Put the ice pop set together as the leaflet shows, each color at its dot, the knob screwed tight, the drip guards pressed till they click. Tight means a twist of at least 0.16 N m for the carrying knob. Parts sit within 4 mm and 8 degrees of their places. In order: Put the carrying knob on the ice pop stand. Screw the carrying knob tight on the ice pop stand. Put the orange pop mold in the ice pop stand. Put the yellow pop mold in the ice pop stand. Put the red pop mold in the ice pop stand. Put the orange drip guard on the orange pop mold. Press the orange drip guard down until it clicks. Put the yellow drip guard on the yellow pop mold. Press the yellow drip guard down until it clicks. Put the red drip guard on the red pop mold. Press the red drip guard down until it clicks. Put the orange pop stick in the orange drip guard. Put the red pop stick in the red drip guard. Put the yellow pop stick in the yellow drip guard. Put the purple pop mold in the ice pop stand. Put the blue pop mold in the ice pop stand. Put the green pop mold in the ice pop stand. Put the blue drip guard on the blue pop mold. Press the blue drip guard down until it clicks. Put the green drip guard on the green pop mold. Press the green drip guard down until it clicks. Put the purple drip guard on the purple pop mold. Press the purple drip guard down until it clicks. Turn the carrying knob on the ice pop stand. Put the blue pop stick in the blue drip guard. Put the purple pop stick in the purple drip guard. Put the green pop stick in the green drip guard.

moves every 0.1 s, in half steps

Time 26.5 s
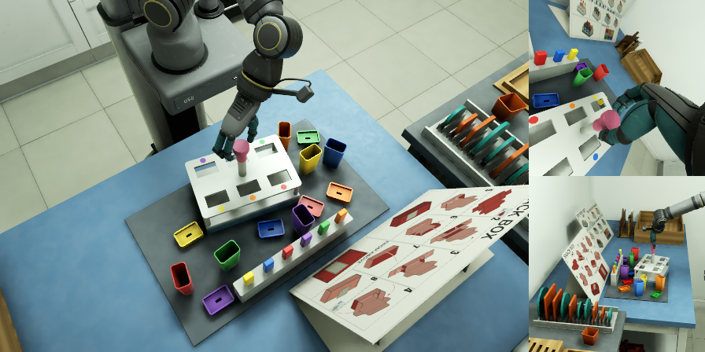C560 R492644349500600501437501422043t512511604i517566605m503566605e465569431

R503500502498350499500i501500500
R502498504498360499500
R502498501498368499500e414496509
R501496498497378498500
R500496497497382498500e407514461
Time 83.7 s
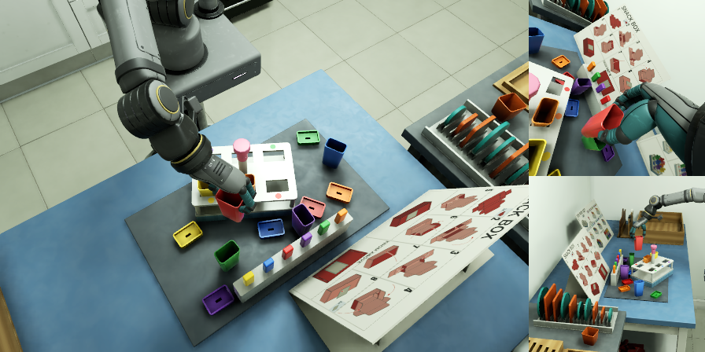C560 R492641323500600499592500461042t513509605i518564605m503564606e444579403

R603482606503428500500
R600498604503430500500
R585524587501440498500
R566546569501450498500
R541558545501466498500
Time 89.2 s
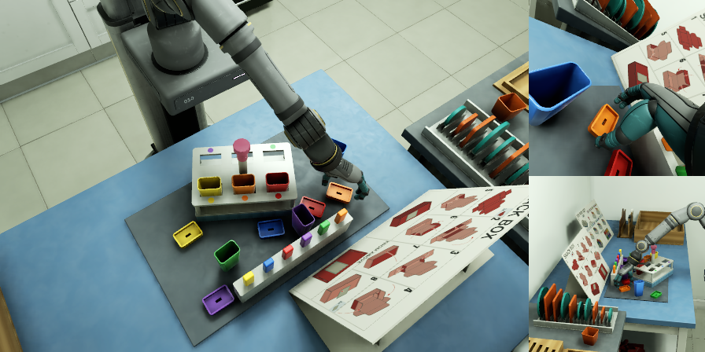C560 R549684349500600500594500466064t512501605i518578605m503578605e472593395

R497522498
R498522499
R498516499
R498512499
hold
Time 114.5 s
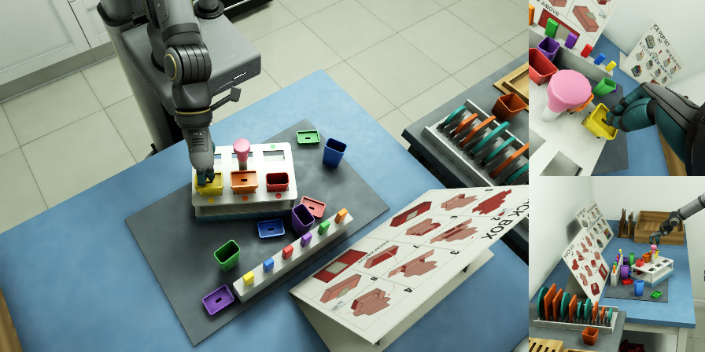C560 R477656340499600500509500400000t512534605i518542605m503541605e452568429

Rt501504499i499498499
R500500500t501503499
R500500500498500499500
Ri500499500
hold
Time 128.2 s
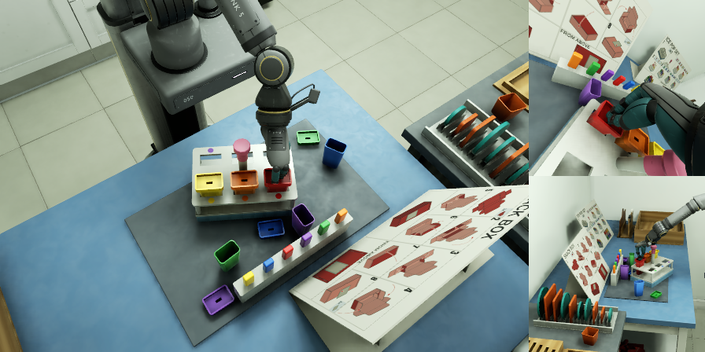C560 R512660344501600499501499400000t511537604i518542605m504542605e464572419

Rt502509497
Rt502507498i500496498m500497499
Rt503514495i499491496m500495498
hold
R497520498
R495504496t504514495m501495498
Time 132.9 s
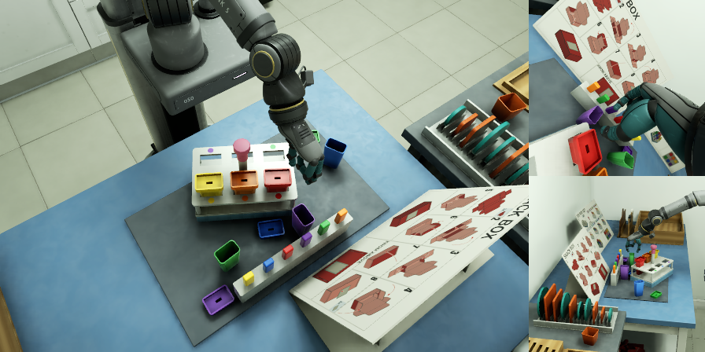C560 R522647338490599492562500422021t513517604i513564605m506537562e459573415

R539504477491428508500i500496500
R539506477490428507500t500506499i500492499m500500498
R538506479488428506500t500501500i500499500m500500501
R538508479486428505500t500505499i500495499m501500500
R538508479486428502500t500498501i500503501m500500502
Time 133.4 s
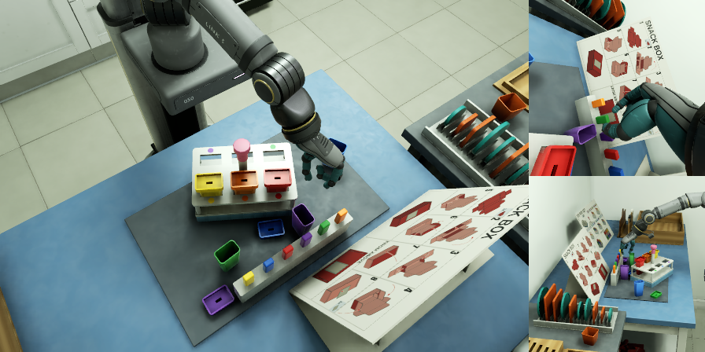C560 R530648333491598480592501461013t513521604i513558605m505536562e454580402

R537510477486428502500m500500501
R535512479484428501500
R533516479486428499500
R533520479485428496500
R530524480485428496500
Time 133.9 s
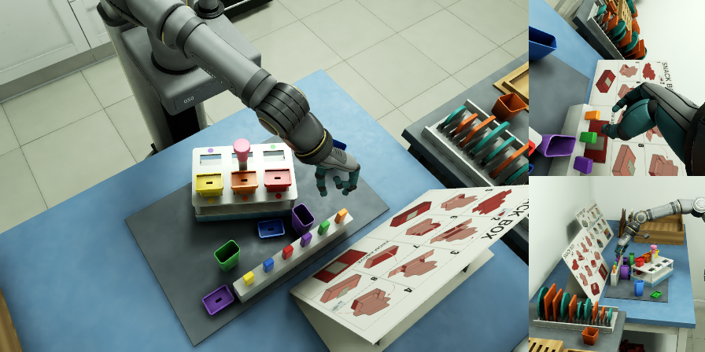C560 R538651329503595469599500510016t513519605i513560606m505536563e452594388

R527530483485428496500
R524536485486430495500
R516544489489440494500
R510546493494454495500
R505534496495472496500
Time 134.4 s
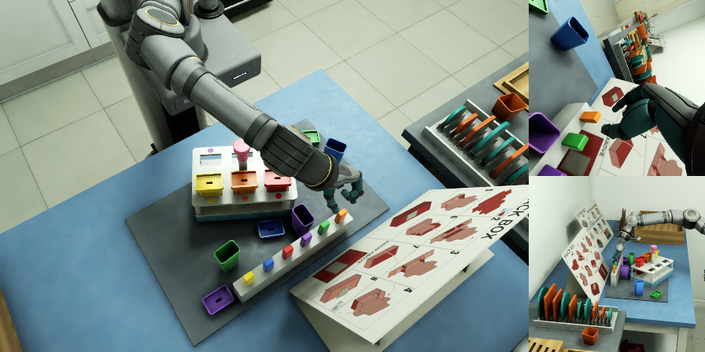C560 R543658326521592466585500553016t513519605i513560606m505536563e457610380

hold
hold
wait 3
R498500499
hold
Re510484507
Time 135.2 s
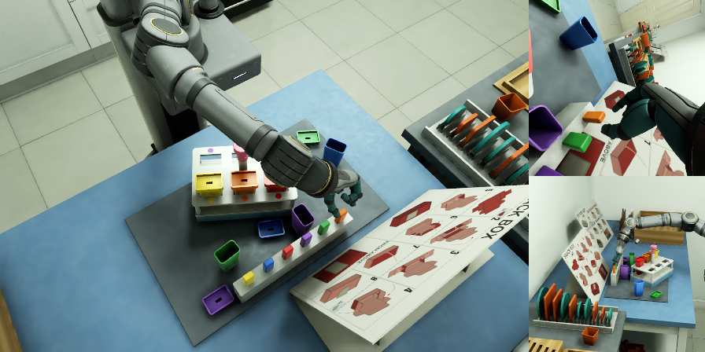C560 R543661326524591467582500558016t513519605i513560606m505536563e458613380

R500500500e518472513
Re526462519
Re527464520
Re530466520
Re532470521
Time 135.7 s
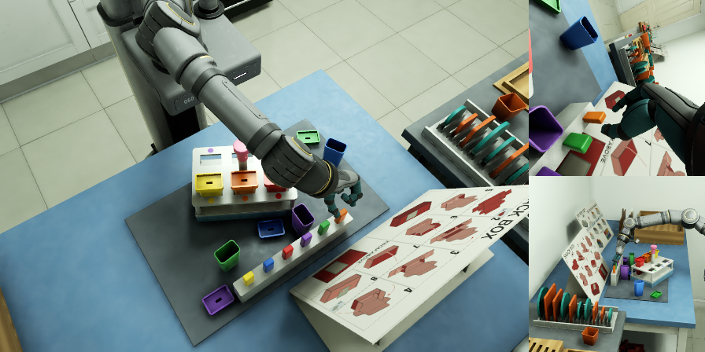C560 R544661326524591467582500558016t513519605i513560606m505536563e462607383

R498498499e533472522
Re536476522
hold
hold
R498498499
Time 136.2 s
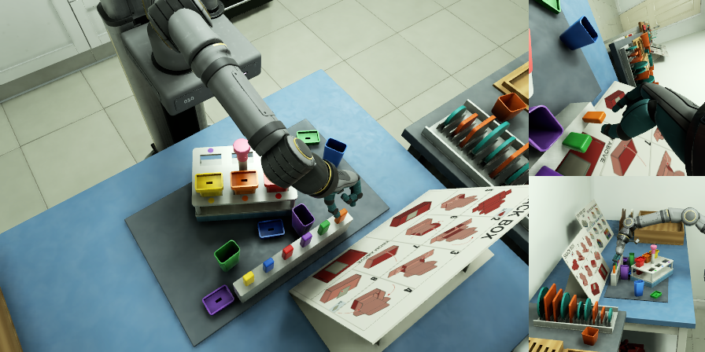C560 R544661326524591467582500558016t513519605i513560606m505536563e468603386

hold
hold
hold
R499510502
R498520503
R498528503
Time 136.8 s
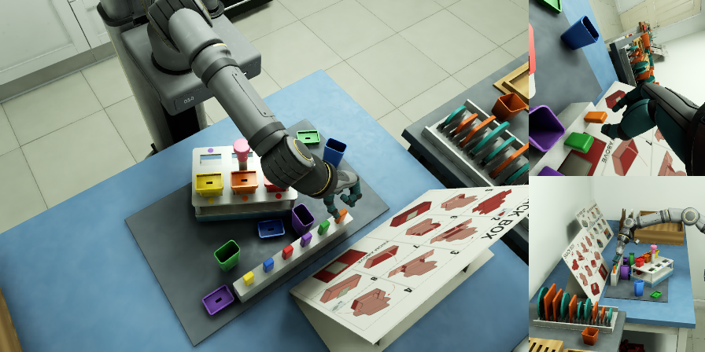C560 R543662326524591467582500558016t513519605i513560606m505536563e468603386

R499528502
R500522500
R500516500
hold
hold
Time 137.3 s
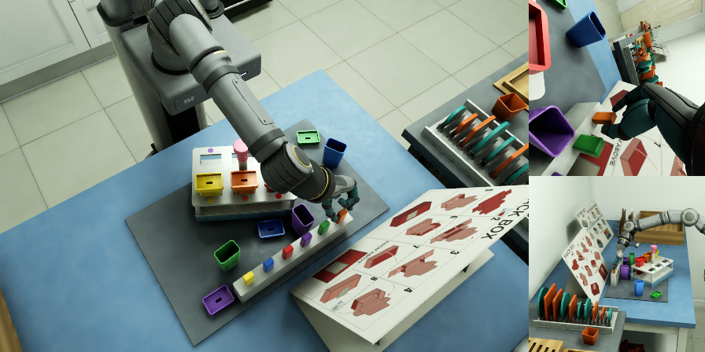C560 R543666326524591467582500558016t513519605i513560606m505536563e467604386

hold
Rt500504500i500496500
Rt500506500i500494500
Rt500506500
Rt500505500i500494500
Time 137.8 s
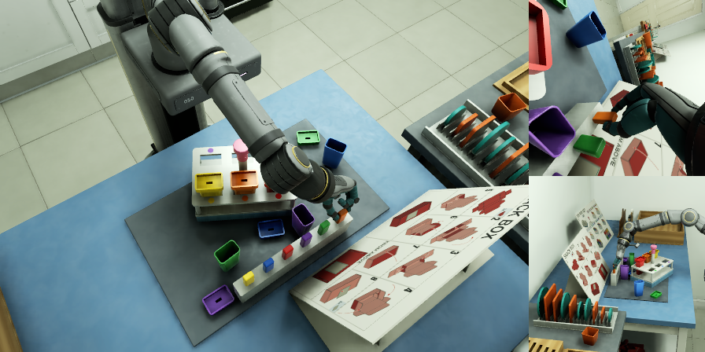C560 R543667326524591467582500558009t513524605i513555606m505536563e467604386

Ri500494500
Rt500504499i500495499m500500499
Rt501508497i501491497m500500498
Rt501512496i502489496m500500497
Ri501490496
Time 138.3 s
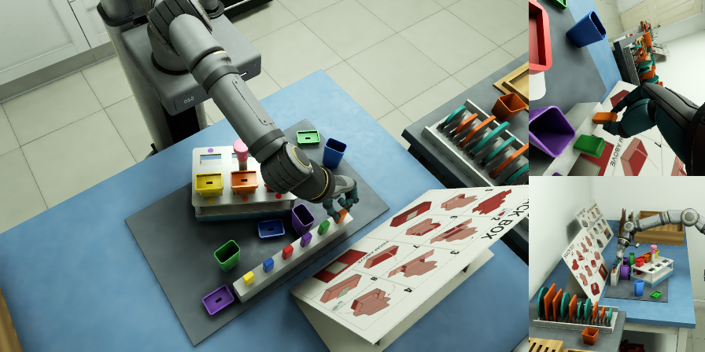C560 R543667326524591467582500558007t513525604i513553606m505537560e467604386

Rt500513497i501489497m500500497
Rt500512497
Rm500500497
hold
hold
R500478500t501511497i502488496m500500497
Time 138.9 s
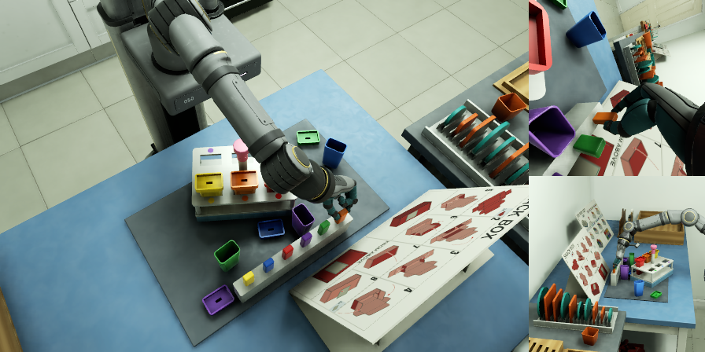C560 R543667326524591467582500558007t512526605i513553606m505537557e467604386

R500452500
R500416500
R496390499500502500500m500501498
R480374503500510500500e495444534
R460372507502520501500e478424546
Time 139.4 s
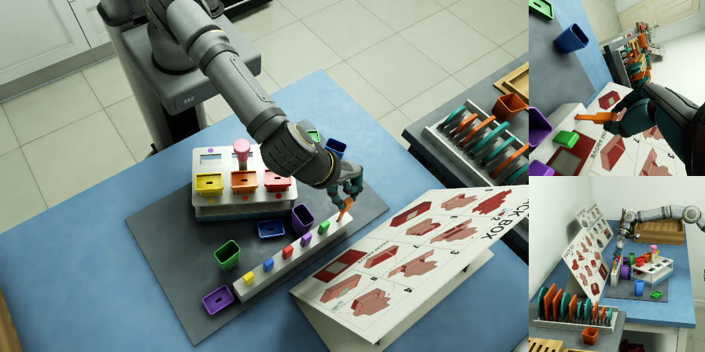C560 R543651326523591466583500556007t512525605i513553606m505537553e467599389

R429386515500530500500
R399408522500536500500
R377436526500540500500
R364456529502542501500
R360470528502542501500
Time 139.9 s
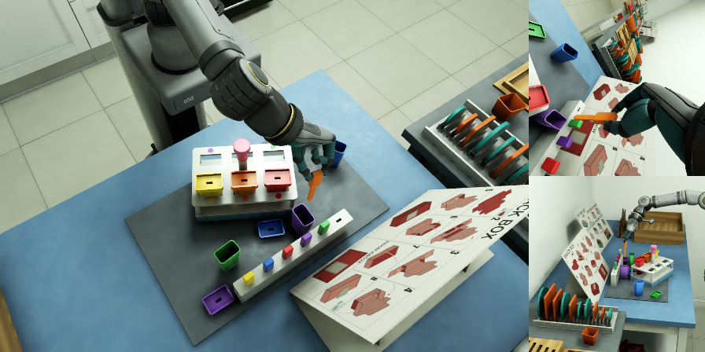C560 R523633330515591462594500535007t512525605i513553606m505538553e456579404

R360476528502542501500
R374488526502538501500
R392498522502532501500
R422516514502522501500
R451526509
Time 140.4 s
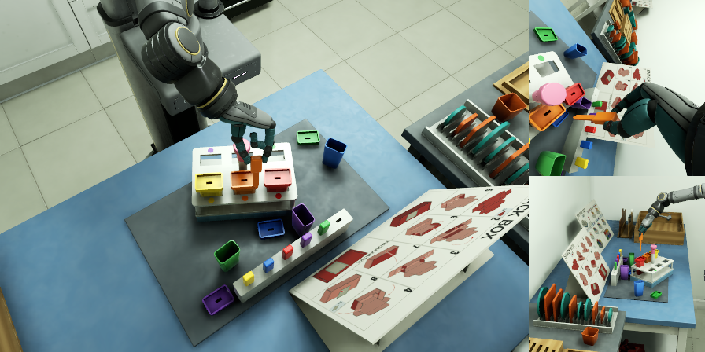C560 R499631335505591459599500511007t512525605i513553606m505538553e449570421

R475524504502506501500
hold
hold
R500502500
hold
hold
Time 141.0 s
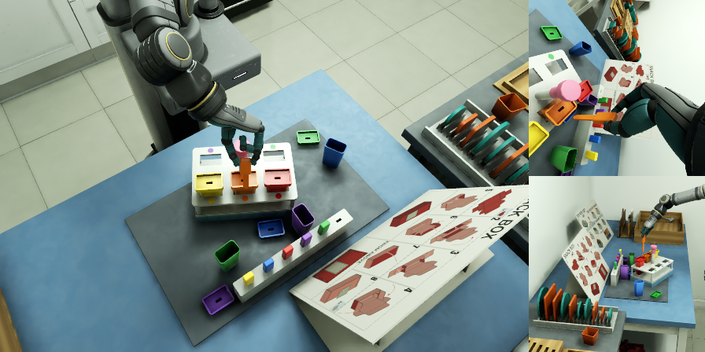C560 R496634336503592460600500508007t512525605i513553606m505538553e449569422

R498500509
R497500518
R494500528
R495502531
R495506526
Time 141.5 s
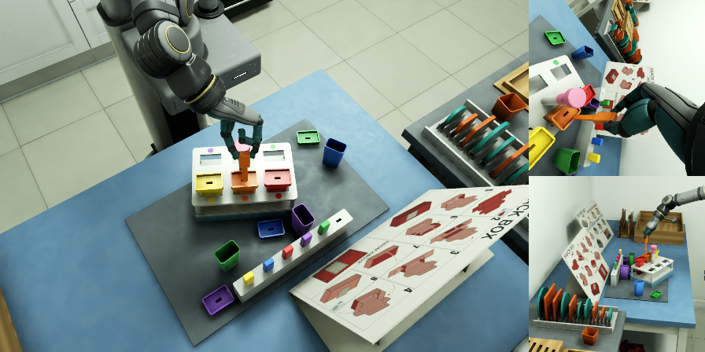C560 R495634340503591460600500508007t512525605i513553606m505538553e449568426

R497510520
R499512512
R499514504
R500514500
R498514499
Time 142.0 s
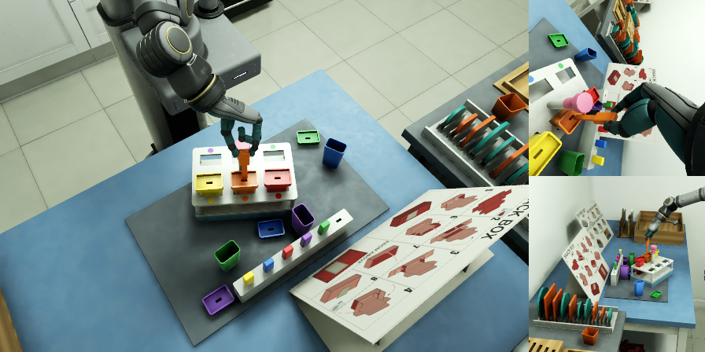C560 R495637342503592460600500508007t512525605i513553606m505538553e449568428

R498514499
R500512500
R500510500
hold
hold
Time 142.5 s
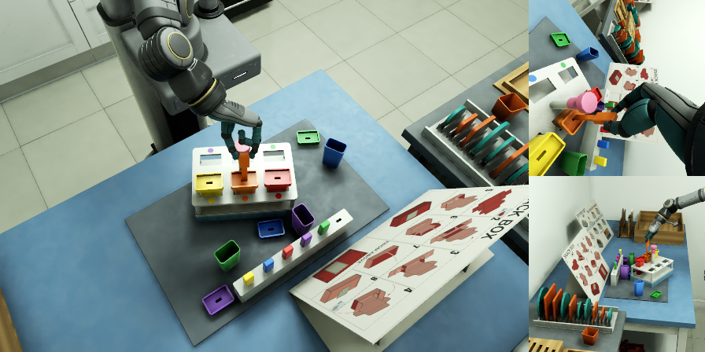C560 R495639342503592460600500508007t512525605i513553606m505538553e449568427

hold
R500508497
R498520499498498499500
R497536498
R497548498500498497500
R498552499
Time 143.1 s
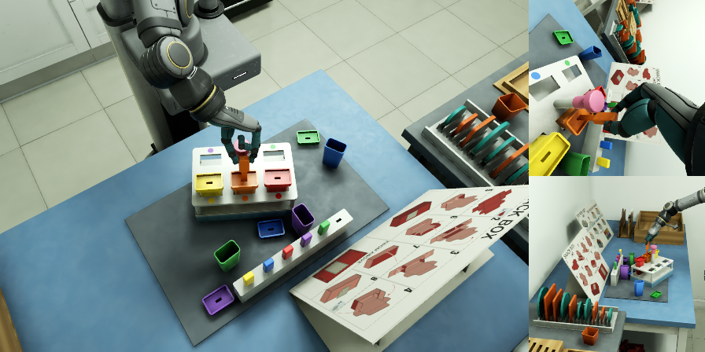C560 R495642342504591459600500509007t512525605i513553606m505538553e449569425

R498550499
R500544500500498500500
R500536500
R500524500
R500516500t501509498i502491498
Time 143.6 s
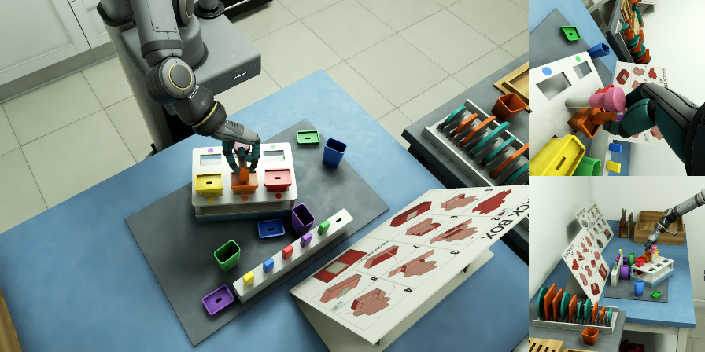C560 R495652342505591459599499510007t512525605i513553606m505538553e448570421

Rt500503499i500497499
Rt500499500i500501500
Rt500499500i499501500
Rt500498500i500502500
Rt500498500i500502500
Rt500495500i500505500m500500501
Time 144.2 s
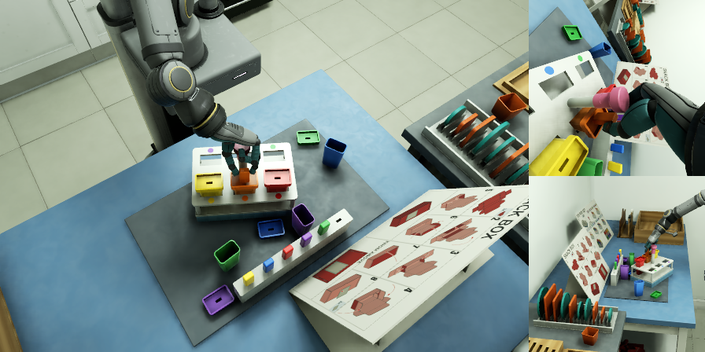C560 R495653342505591459599499510011t512523605i513555606m505538553e448570420

Rt500497500i500504500m500501503
Rm500500505
Rt501500500m500500505
Ri500499500
hold
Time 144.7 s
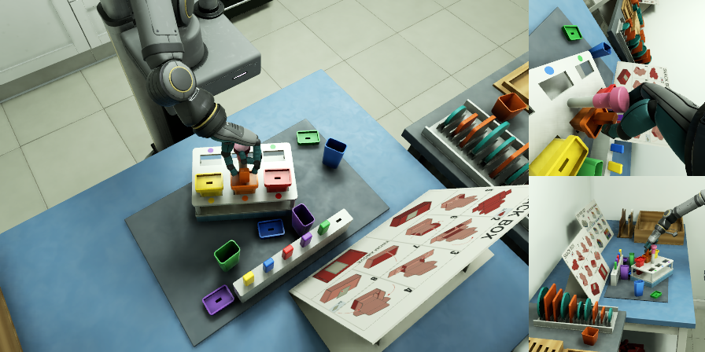C560 R495653342505591459599499510016t513520605i513559606m505538559e448570420

Rm500500502
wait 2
R500482497m500500501
R502464491500502500500t500502499i500497499m500499502
R509446474506514499500t500506499i500493499
R520442453510528500500t500503500i500498500
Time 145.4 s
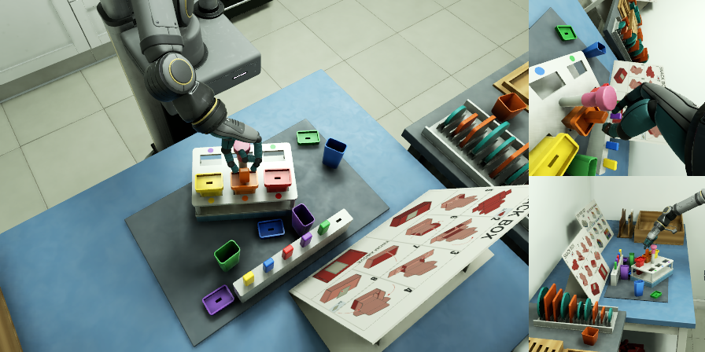C560 R495647340504592460600499507010t513523604i513555605m506537562e449570422

R533456435517544500500t500503499i500496499
R543476422521556498500t500499500i500501500
R549496417524562495500i500501500
R553512415525566493500
R555520416523566492500
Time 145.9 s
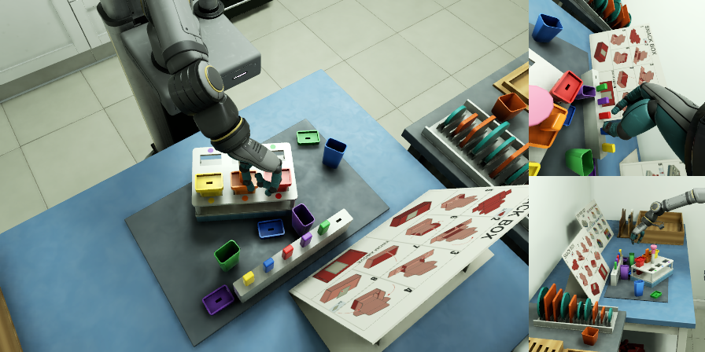C560 R503645325493597476595499468010t513523604i513555605m506537562e453574412

R555528416523568489500
R552534419521568488500
R547540423521568485500
R543552432519566484500
R536562442517560483500
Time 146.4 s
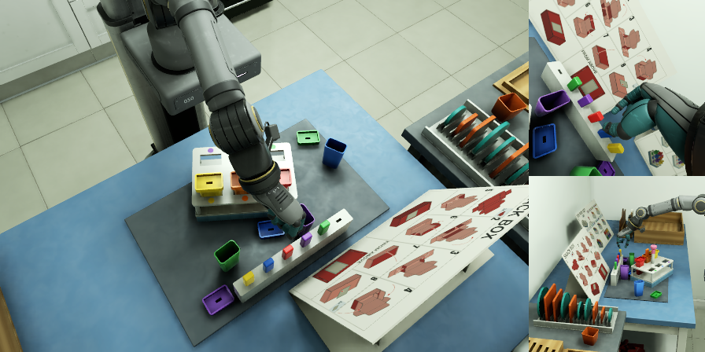C560 R513652311495600495571500429010t513523604i513555605m506537562e465584400

R525564459511548486500
R513556475507532490500
R506538489
R501520496
hold
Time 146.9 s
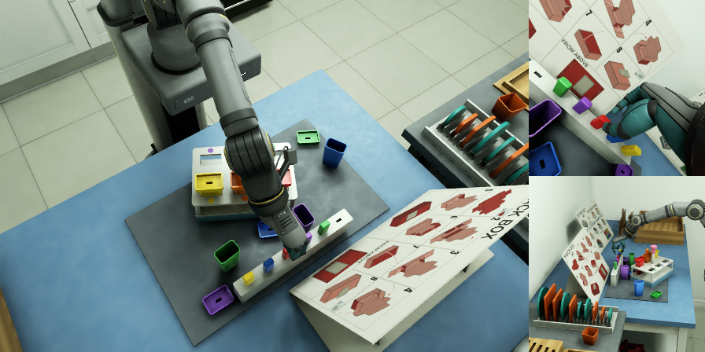C560 R516661306500600500557500418010t513523604i513555605m506537562e471591396

hold
hold
R500508500
R500516500
R500524500
R498524499
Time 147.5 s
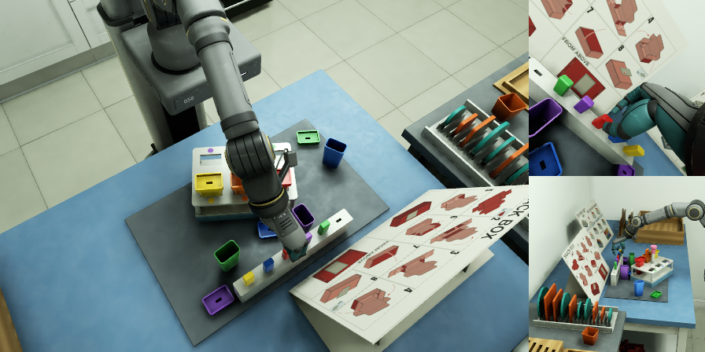C560 R516663306500600500557500418010t513523604i513555605m506537562e471592395

R498520499
R498512499
R500506500
hold
hold
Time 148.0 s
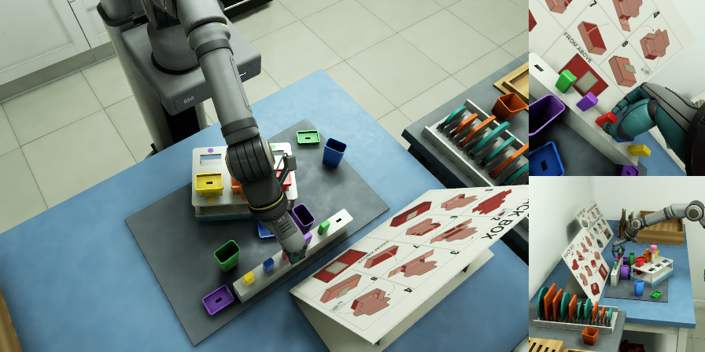C560 R516666306500600500557500418010t513523604i513555605m506537562e471593394

Rt500504500i500495500
hold
hold
Rt500503500i501495500
Rt500503500i501495500
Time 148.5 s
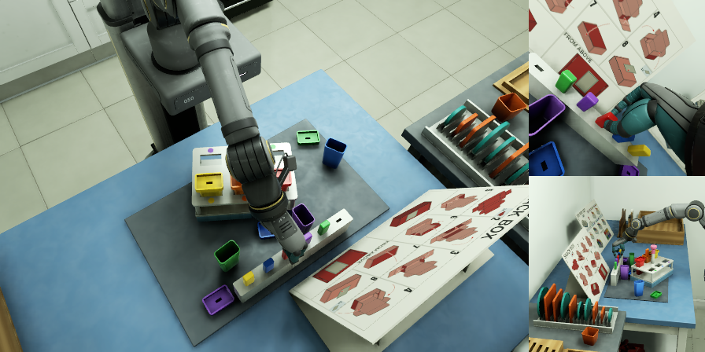C560 R516666306500600500557500418004t513527604i513550606m506537562e471593394

Rt500503500i501495500
Rt500502500i500497499
Rt501506498i501493497m500500498
Rt501510497i502490496m500500497
hold
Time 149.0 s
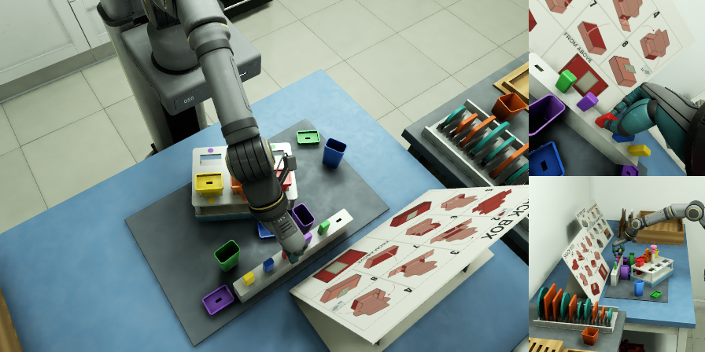C560 R516666306500600500557500418002t513528604i514548605m506537560e471593394

Rt501511497m500500497
Ri501490497m500500497
hold
Rm500500497
hold
